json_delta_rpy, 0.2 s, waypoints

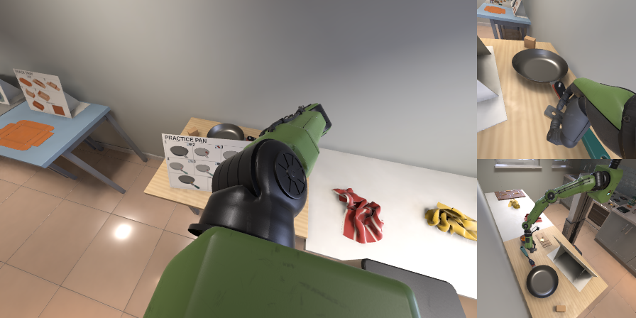R 81 -673 90, 12 29 -95, 76 -64 -10, 12, tips 18 29 106, 17 65 109, 6 45 63, -10 43 56. Base. Head -74 56. Camera 69 -70 805, 15 -54 -83, -96 -27 0

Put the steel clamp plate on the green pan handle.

{"arm": {"position": {"x": 38.5, "y": -34.5, "z": 6.6}, "rotation": {"roll": -1.5, "pitch": -1.7, "yaw": -11.5}, "grip": 0.00, "thumb": {"thumb_x": -0.2, "thumb_y": 3.7, "thumb_z": -2.8}, "index": {"index_x": 1.4, "index_y": -8.1, "index_z": -3.6}, "middle": {"middle_x": 0.0, "middle_y": 0.0, "middle_z": -0.1}, "ring": {"ring_x": 0.0, "ring_y": -0.4, "ring_z": 0.6}}}
